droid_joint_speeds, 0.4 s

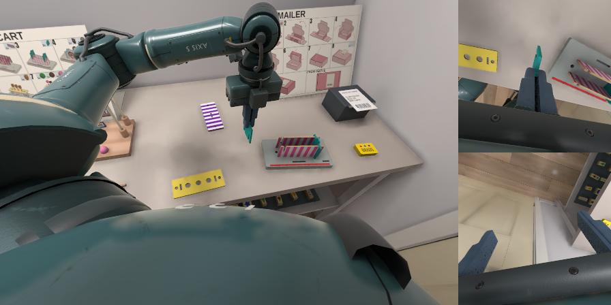R joints 151 70 -117 113 -60 111 -119, 331 -336 1143, 0 0 -100, 30 95 0, 110. L joints 79 44 -72 111 -93 103 110, 420 172 948, -2 0 -100, 70 -71 -1, 3. Torso joints 357. Base. Head 31 53. Camera 94 38 1277, 52 31 -80, 51 -86 0

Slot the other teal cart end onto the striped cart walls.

[0.00, 0.00, 0.00, 0.00, 0.00, 0.00, 0.00, 0.00, 0.17, -0.66, -0.20, -0.66, -0.07, -0.08, -0.48, 1.00, -0.001, 0.000, 0.000, 0.000, 0.00, 0.00]
